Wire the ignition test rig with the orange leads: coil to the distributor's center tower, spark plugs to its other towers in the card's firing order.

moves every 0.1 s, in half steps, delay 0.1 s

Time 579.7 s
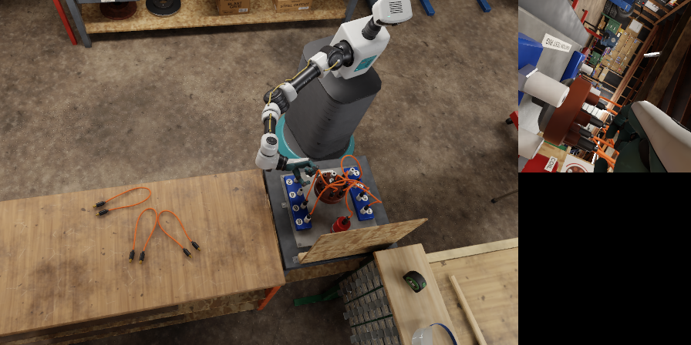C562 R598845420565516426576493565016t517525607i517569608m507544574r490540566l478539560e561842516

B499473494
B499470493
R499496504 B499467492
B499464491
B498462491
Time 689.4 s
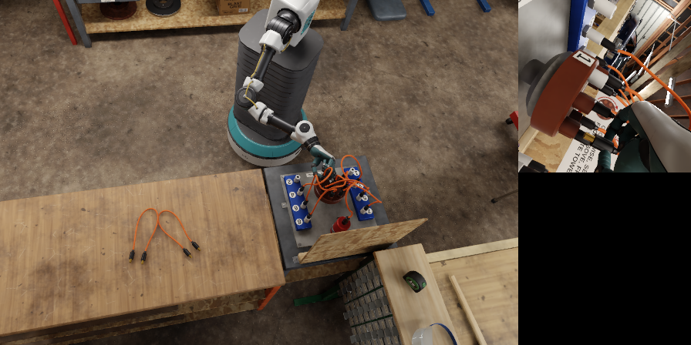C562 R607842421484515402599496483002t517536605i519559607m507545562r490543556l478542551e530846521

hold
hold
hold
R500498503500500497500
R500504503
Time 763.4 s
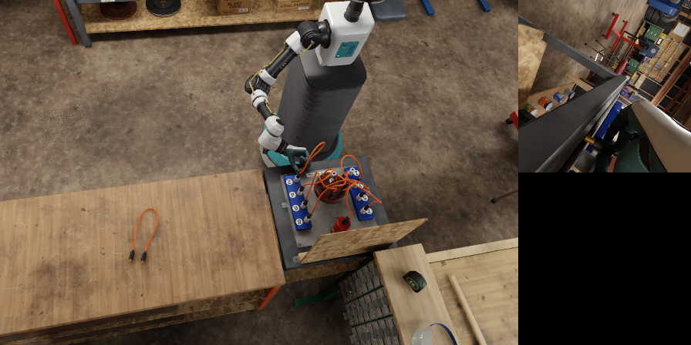C562 R598874447549527417582517555006t518531607i518560608m506544574r491540566l479539560e543861551

R502494501t501512494i502489493m500500498r500501498l500500499
R502484501t503524485i505479484m500500497r500500497l500500497
R503476502t505531479i507474478m500500497l501500497
R502478504t504529481i506474480m500500497r500500497
Rt504529481i507472479m500500497r500500497l501501497
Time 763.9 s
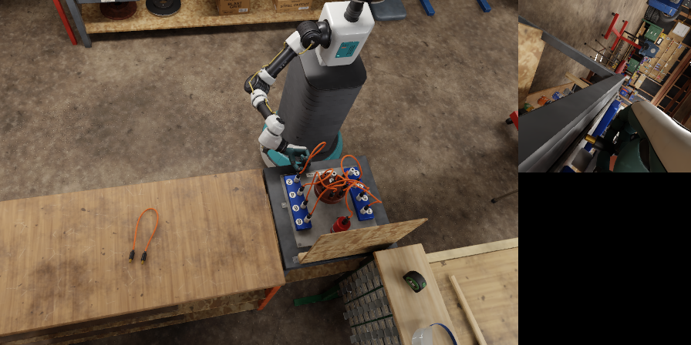C562 R598872447549527417582517555002t518534604i518559606m507544571r491540563l479539557e542861551

Rm500500497
Ri507471477m500500497r499500497l500500498
Rm500500497r499500497l500500498
R505482496501500498500
R513458489502502494500m500500497r500501498l500501498
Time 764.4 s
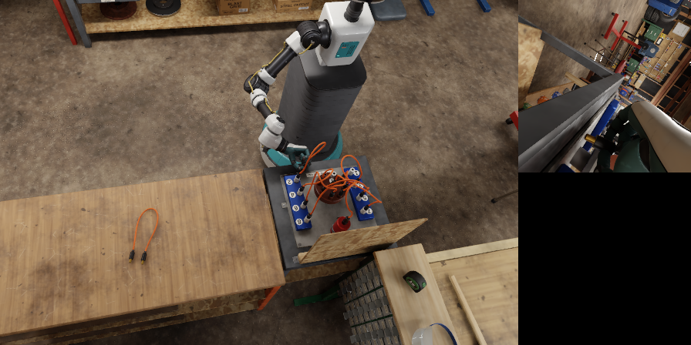C562 R598871447549527417582517555001t518536605i518560607m507544567r490540559l479540554e542860551

R525432476504502488500
R542414463507502480500
R550404452508502476500m500501498r500501499l500501499
R554404450508502471500
R550410452507500470500
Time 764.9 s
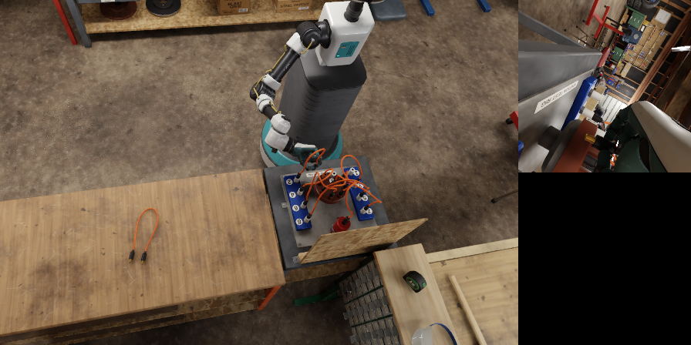C562 R608850437552523418584499554002t518536605i518560607m507545563r490541557l478541552e552860537

R545418459506500472500r500501499
R534444470504500478500
R521478485501500488500
R507502498
R502504501498502499500
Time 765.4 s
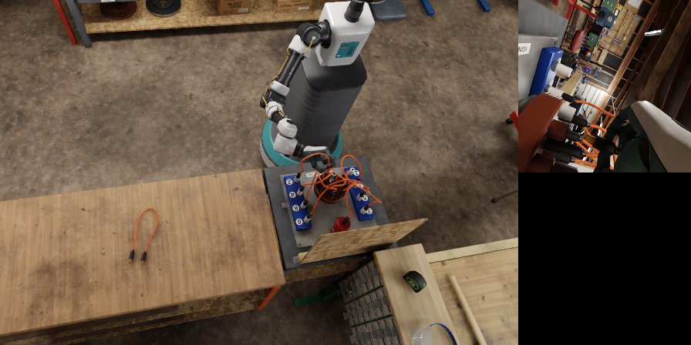C562 R615839430556517419583484554002t518536605i518560607m507545563r490542556l478542551e560858529

R500500503
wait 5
R502496504
hold
hold
hold
R500498503499506504500
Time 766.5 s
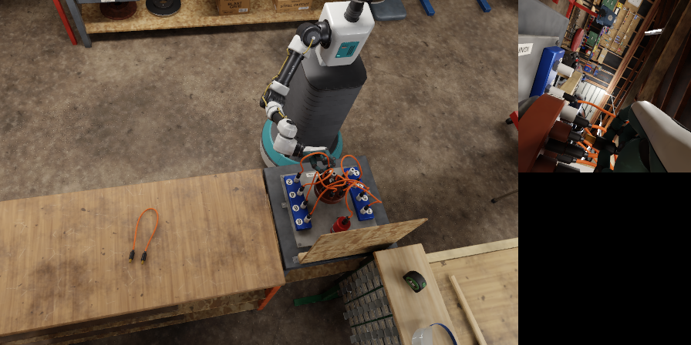C562 R615840430555517418583484553002t518536605i518560607m507545563r490542556l478542551e560859530

R502500501499512509500
R503504502498520513500
R503506502495524516500
R503508502495522514500
R503506502497516508500
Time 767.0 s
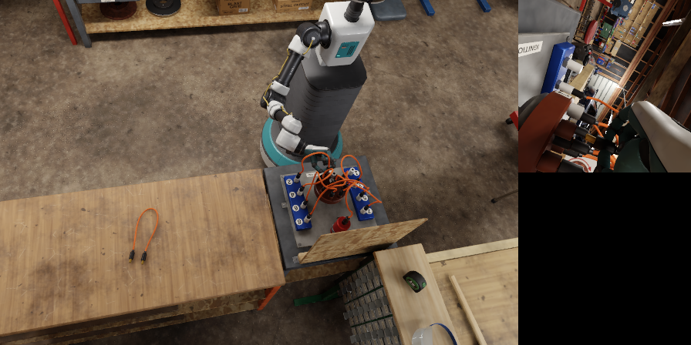C562 R614841430543520412590492542002t518536605i518560607m507545563r490542556l478542551e562862533

hold
hold
hold
R500500503
R500504503t505527481i508471475r499501499
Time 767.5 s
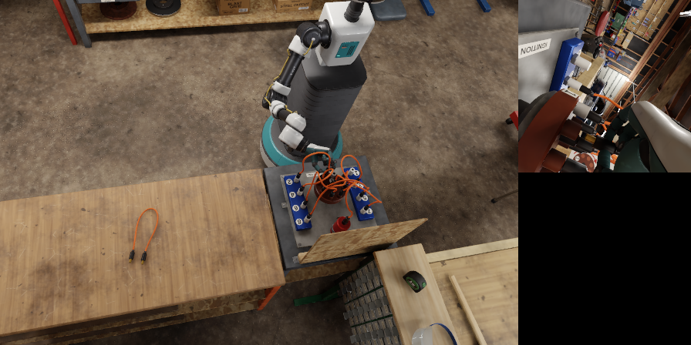C562 R614843430536520409593495536002t518536605i518560607m507545563r490542556l478542551e564865534

R502506501501500498500
R502506501
R503506502
R502508504
R502506504
